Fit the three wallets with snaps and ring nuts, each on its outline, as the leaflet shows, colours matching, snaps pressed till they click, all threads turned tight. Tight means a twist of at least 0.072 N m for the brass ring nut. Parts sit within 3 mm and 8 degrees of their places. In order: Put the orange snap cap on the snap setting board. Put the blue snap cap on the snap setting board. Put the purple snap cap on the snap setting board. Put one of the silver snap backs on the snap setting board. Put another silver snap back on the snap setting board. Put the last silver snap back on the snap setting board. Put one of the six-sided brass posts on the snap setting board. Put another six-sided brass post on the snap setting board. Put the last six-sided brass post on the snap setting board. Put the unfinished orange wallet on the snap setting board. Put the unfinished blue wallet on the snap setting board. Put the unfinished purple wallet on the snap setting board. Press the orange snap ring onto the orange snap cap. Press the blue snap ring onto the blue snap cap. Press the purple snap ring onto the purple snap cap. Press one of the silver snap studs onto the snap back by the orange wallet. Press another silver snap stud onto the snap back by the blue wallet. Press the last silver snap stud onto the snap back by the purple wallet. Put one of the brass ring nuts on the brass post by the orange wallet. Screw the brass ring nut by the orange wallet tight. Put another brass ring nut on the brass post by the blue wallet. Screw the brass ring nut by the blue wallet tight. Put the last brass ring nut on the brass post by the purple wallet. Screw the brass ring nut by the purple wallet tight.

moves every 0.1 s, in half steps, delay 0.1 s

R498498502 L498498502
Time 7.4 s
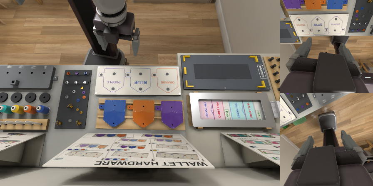C571 R388597367500600499402500521094e364495415 L485607323500600501402500521094e465505372

B500503501
B501510503
B503519506
B504528509
B505537512
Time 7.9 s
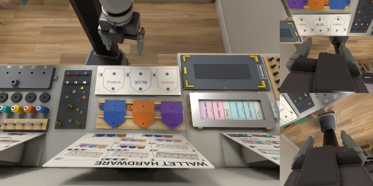C571 R395597365501600499402501519094e372495412 L493607323500600501402500520094e473505371

R508500501 B506545514
B507552516
B507557518
B508562520
B508564520
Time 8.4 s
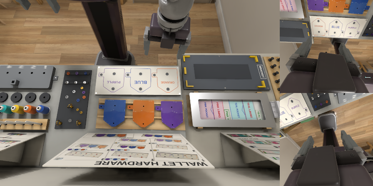C571 R428597355501600499401501513094e401495400 L528607319500600501401500513094e504505366

B508564520
L500498504 B508564520
R496498504 B508563520
B507559519
B507553517
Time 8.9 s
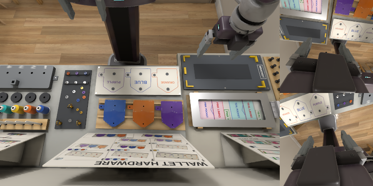C571 R467597346500600500400500506094e436495390 L570608318499600501400499506094e542505363

B506548515
B505540513
B504531510
B503523507
B502513504
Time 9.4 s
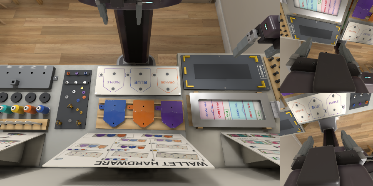C571 R490597342500600500400500501094e457495385 L594607319499600501400499502094e563505362

hold
hold
hold
hold
hold
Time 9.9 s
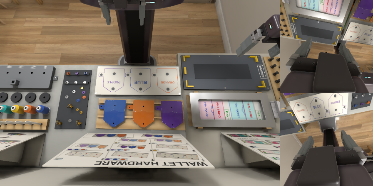C571 R490597342501600499400501501094e458495384 L594607319500600501400500501094e565505362

hold
hold
hold
hold
R498502502 L498500502
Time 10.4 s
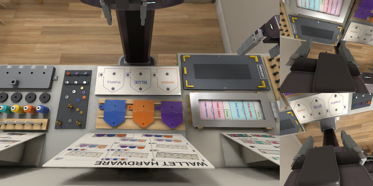C571 R491597342500600499400500501094e458495384 L595607319500600501400500501094e565505362

R500510502e500512500 L500510502e502512500
R500524502e500528502 L500524502e500528500
R498538502e500540500 L498538502e500540500
R496550502e504544496 L498548502e502546496
R496552502e505544494 L496552502e502546496
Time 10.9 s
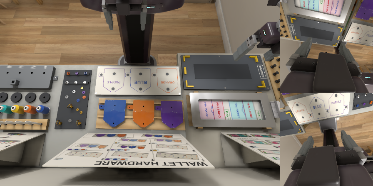C571 R491605342500600500400500501094e459502383 L595616319499600501400499501094e565513362

R498544502e502542498 L498544502e500542498
R498538502e500540502 L498536502e500540502
R498538504e500542502 L498536504e500540502
R498538504e500542502 L498536504e500540502
R498538502e500542502 L498538502e500542500
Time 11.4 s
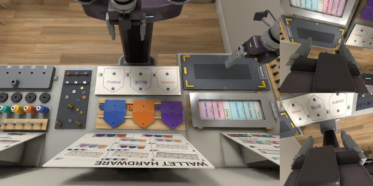C571 R491617342500600500400500501094e459514383 L595628319499600501400499501094e566524361

R498538502e500542502 L498538502e500542502
R498532502e495540506 L498530502e498538504
R498518502e495528506 L498516502e495526506
hold
hold
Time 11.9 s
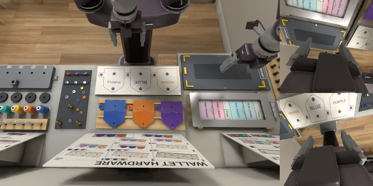C571 R491624342500600500400500501094e458522384 L595634319499600501400499501094e565532362

hold
hold
hold
R485504493500498500460
R469508481500498500460
R449516465500496500460
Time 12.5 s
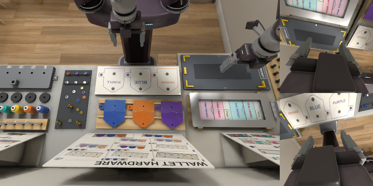C571 R489624341500600500400500500064e458522383 L595634319499600501400499501094e565532362

R432522452500494500460
R422528445500494500468
R417530443498492500500
R417532441498492500500
R417534441498494502500
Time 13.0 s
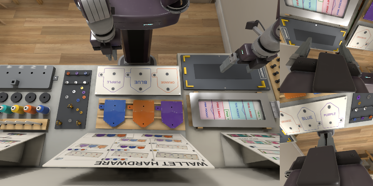C571 R471631327502600500400502494010e454525371 L595634319499600501400499501094e565532362

R417538441498494502500
R419540443498492502500
R421542443498492502500
R422546445498494502500
R426554447498494502500
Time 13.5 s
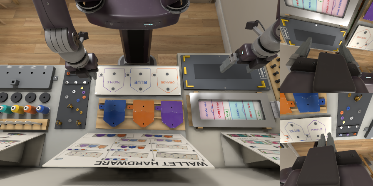C571 R449642310502600501401502488010e446534354 L595634319499600501400499501094e565532362

R430562452498492502500
R445568461
R462568475498496502500
R479556488
R492536497
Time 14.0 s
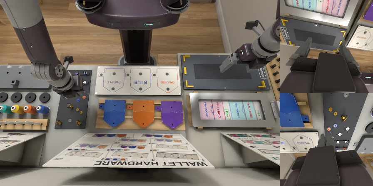C571 R435660300501600501401501483010e439548340 L595634318500600501400500501094e565532362

R500518500
hold
hold
R498498502
hold
hold
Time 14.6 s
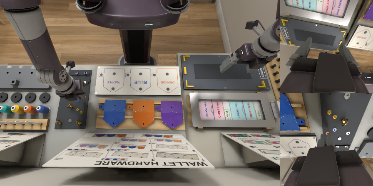C571 R435663299501600500401501483010e439549339 L595634319499600501400499501094e565532362

hold
R498496504
hold
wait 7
R498514502
R496530500498502500500
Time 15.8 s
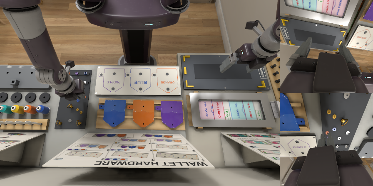C571 R434663299501600500401501483010e438550339 L595634319499600501400499501094e565532362

R496534500
R498530502
R500520502
R500514502
R500508502
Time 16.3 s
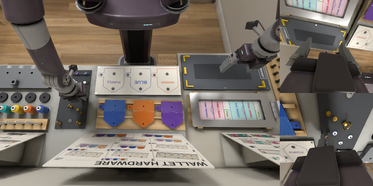C571 R434671299501600499401501484010e438555336 L595634319500600501400499501094e565532362

R498504502
hold
hold
R500498502500500500490
hold
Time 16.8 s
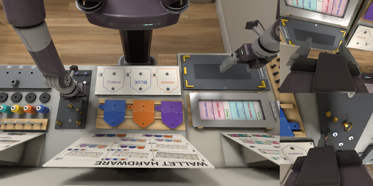C571 R434672299501600499401501484010e438555335 L595634319499600501400499501094e565532362

hold
hold
hold
hold
R502482502
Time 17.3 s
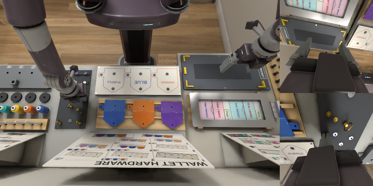C571 R434672299501600499401500484002e438555335 L595634319499600501400499501094e565532362

R508462503
R536450505
R567450510
R593462512
R605480513
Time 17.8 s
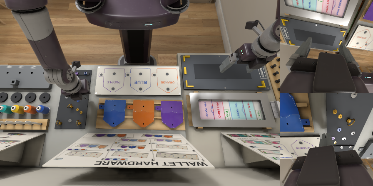C571 R444662300500600499401500484002e446547341 L595634319500600501400500501094e565532362

R609492511
R611498514
R611500514
R611500514
R611498514
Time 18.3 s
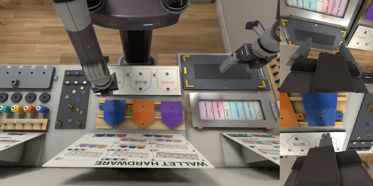C571 R474660303500600499401500484002e464547343 L595634319500600501400500501094e565532362

R611500514
R611500514
R611500514
R613500514
R611500514
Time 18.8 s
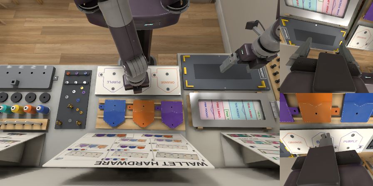C571 R507660307500600499401500484002e481552346 L595634319500600501400500501094e565532362

R611500512
R609502513
R599514513
R582528509
R548536506
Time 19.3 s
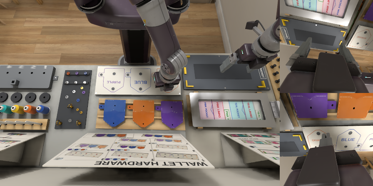C571 R533662309500600500401500484002e496563349 L595634319500600501400500501094e565532362

R518534504498500500500
R502520502
hold
hold
hold
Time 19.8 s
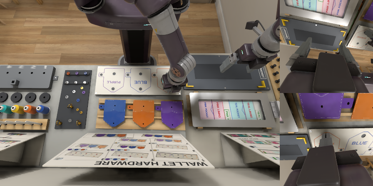C571 R537668310500600499401500484002e498568348 L595634319499600501400499501094e565532362

hold
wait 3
R498502502500498498500
R498508502502498498500
R498510500
R498508500
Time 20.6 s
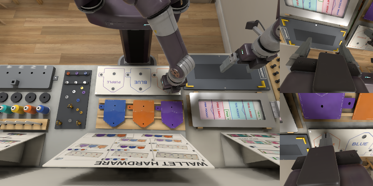C571 R537670309501600500401501483002e498569347 L595634319499600501400499501094e565532362

R498508502
R498506504
hold
hold
hold
R500502502500500500510
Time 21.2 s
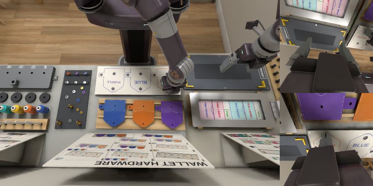C571 R537671309501600500401501483002e498570347 L595634319499600501400499501094e565532362

R500502502500500500507
R498500502
hold
R498490502
R498474502500500498500
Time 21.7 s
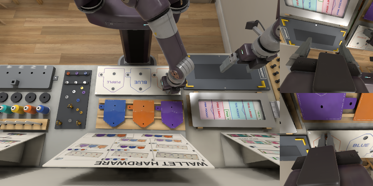C571 R537671309501600500401501483009e498569347 L595634319499600501400499501094e565532362

R480458500500498498500
R450452498500496500500
R422458493500492500500
R405476490500488500500
R397490489500484500500
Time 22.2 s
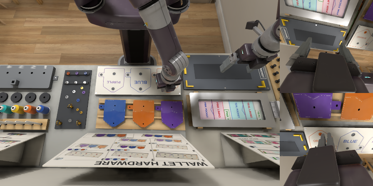C571 R525661308502600500402502479009e488557347 L595634319499600501400499501094e565532362

R393496489502484502500
R392498491502484502500
R392498491500484502500
R392498491500484502500
R395498489500484502500
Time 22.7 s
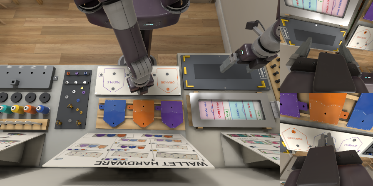C571 R497661304502600500407502464009e473550344 L595634319499600501400499501094e565532362

R393500489500484502500
R393500489500486502500
R392500491500486502500
R393500489498484500500
R393500489500484500500
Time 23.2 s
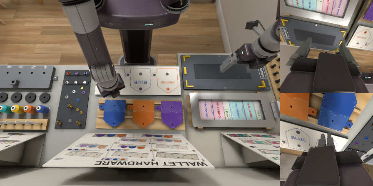C571 R469661301501600500413501451009e457548342 L595634319499600501400499501094e565532362

R393498489500484502500
R393500489500484502500
R393500489500484502500
R399500489498486502500
R409498490498490502500
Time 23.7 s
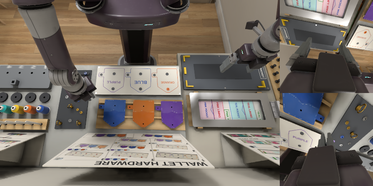C571 R441661297502600500421501439009e441549340 L595634319499600501400499501094e565532362

R430504494500494502500
R460512497
R484514499
hold
hold
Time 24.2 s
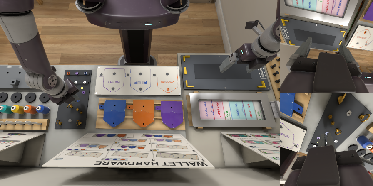C571 R428664296501600500423501436009e435552338 L595634319500600501400499501094e565532362

hold
hold
hold
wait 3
R498512502e499504488 Le500502498
R498526502498500502500
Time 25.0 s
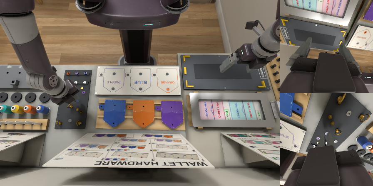C571 R428664296501600500423500436009e435552338 L595634319499600501400499501094e565532362

R498532504
R498528504
R500520504
R500514502
R500508500
